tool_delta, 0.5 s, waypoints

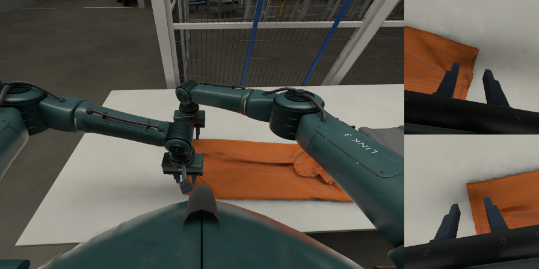R -45 483 425, -1 100 0, 100 1 -1, 41. L -53 482 234, 0 100 0, -100 0 5, 41. Base. Head 0 48. Camera 1342, 0 74 67, 100 0 0

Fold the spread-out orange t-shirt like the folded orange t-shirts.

R499507537500500504500 L499496537 B500500500 E500500
